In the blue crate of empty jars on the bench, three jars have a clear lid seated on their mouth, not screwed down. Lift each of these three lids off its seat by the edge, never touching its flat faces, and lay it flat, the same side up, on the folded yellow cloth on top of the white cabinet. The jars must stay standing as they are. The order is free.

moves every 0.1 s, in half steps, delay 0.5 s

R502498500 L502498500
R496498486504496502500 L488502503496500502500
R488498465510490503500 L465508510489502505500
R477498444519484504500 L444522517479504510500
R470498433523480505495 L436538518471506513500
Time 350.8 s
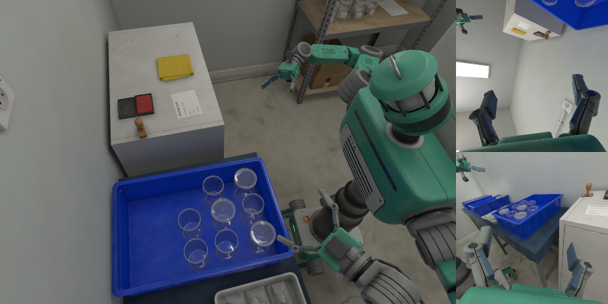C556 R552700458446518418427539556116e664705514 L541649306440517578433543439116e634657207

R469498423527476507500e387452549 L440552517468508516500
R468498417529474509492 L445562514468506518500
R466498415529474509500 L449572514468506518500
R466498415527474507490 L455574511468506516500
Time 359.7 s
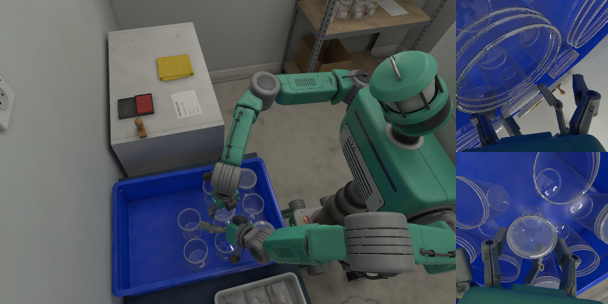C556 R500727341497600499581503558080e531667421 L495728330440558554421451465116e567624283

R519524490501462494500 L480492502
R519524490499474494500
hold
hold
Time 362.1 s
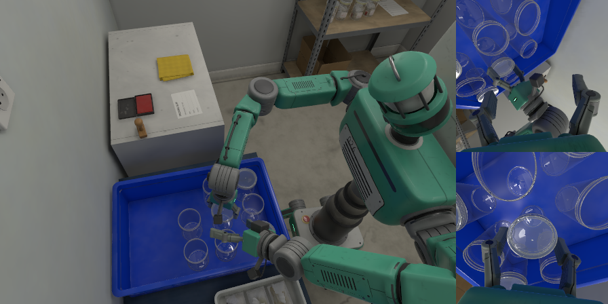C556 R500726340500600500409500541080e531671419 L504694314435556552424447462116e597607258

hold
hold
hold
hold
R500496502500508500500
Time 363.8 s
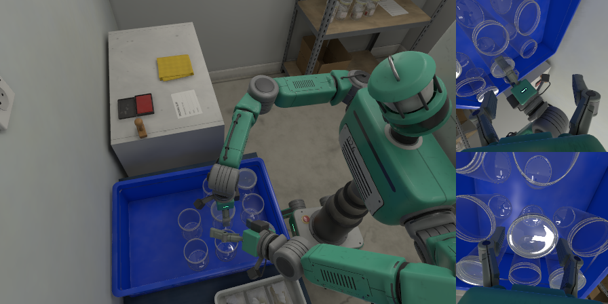C556 R500726340501600500491500600088e532669419 L504694314435556552424447462116e597607258

R502496502500604500500e501502494
R502496502500604500500
R502498502500604500500
R502496502500596500500e503494494
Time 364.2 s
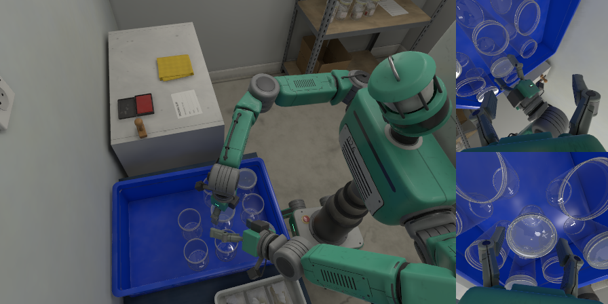C556 R500726340500600500570500571088e532667419 L504694314435555552424447462116e597606258

R502496502498562500500
R502498504498524500500
R500498504500504500500
R502498502500500500482
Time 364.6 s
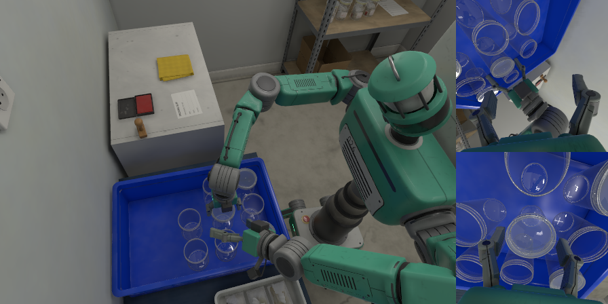C556 R500726340500600500599500512088e532666419 L504694314435555552424447462116e597606258

hold
hold
hold
hold
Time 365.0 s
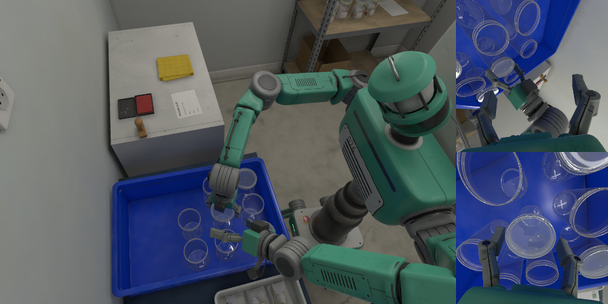C556 R500726340500600500594500466088e532664419 L504694314435555552424447462116e597606258

hold
hold
R500508504
R500520504500498500500
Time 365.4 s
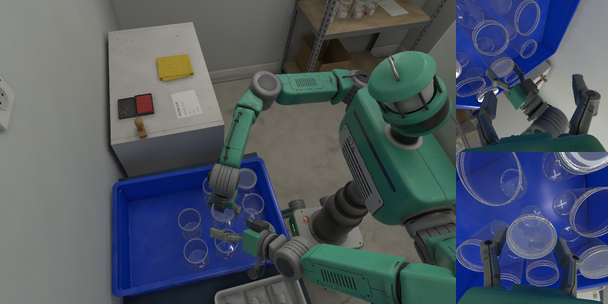C556 R500726340500600500594500466080e532664419 L504694314435555552424447462116e597606258

R500522504500492500500
R500522504500488500500
hold
R500522504502496500500
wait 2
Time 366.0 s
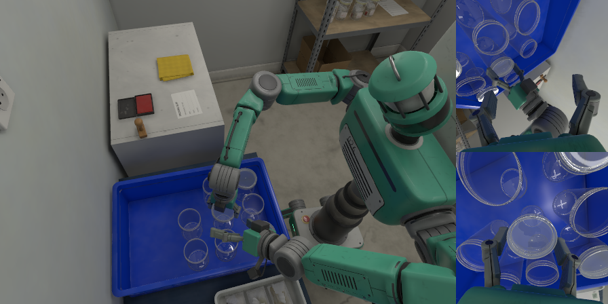C556 R500726340500600500594500467080e532665418 L505694314435555552424447462116e597606258

R500522504502458500500e498524496
R500522504502418500500e498526498
R500522504502400500500e498524496
R500522504502398500500e500518498
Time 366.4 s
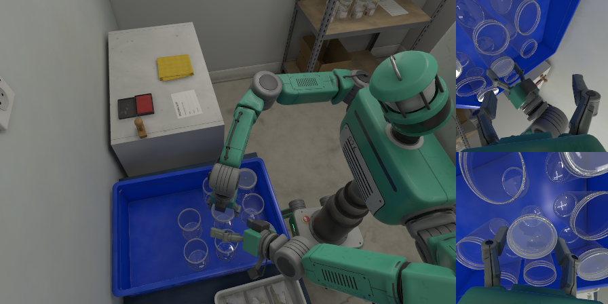C556 R500726340500600500596500471080e532665418 L505694314435555552424447462116e596607258

R502522504500398500500e498518498
R502522504500398502500e496522498
R500522504500398502500e498518500
R500522504500400502500e498518496
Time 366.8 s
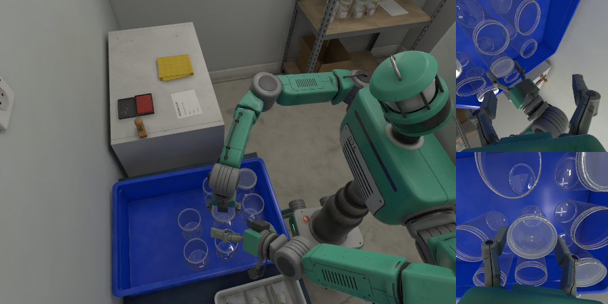C556 R500726340500600499600500499080e532666419 L505694314435555552424447462116e596607258

R500522504500400502500e498518500
R500522504500398500500e498520500
R500522504500398500500e498520498
R500522504500398500500e498520498
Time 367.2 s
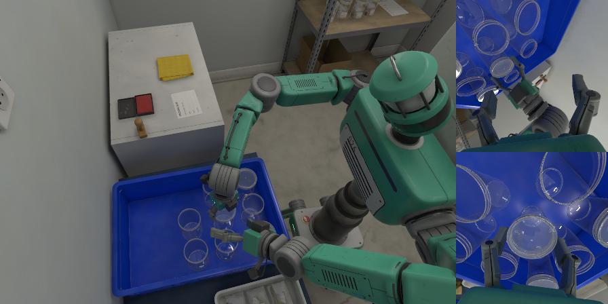C556 R500726340500600500575500566080e532668419 L505694314435555552424447462116e596606258

R500522504500398500500e498520496
R500522504500398500500e498518496
R500522504500398500500e500518498 Le498504496
R502522504500404500500e498518496
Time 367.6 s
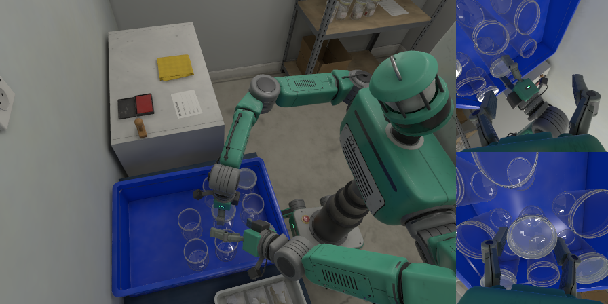C556 R500726340500600500503500600080e532669419 L505694314435555552424447462116e596607258

R502522504502430500500e500516498 Le497508494
R502518504502458500500
R502502504
R502480504e502502500
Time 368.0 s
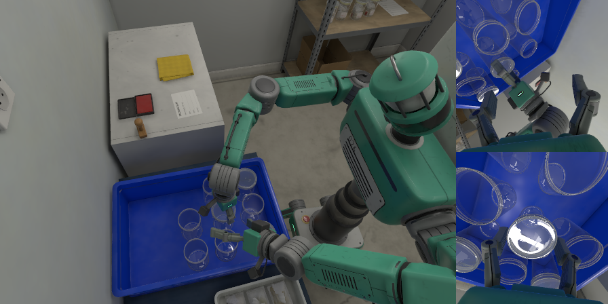C556 R500726340500600500435500576080e531670419 L505694314435555552424447462116e596606259

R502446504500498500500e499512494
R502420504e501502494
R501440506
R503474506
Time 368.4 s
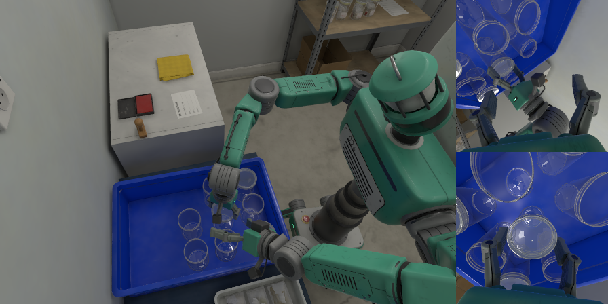C556 R500726340500600499410500543080e531670419 L505694314435555552424447462116e596607258

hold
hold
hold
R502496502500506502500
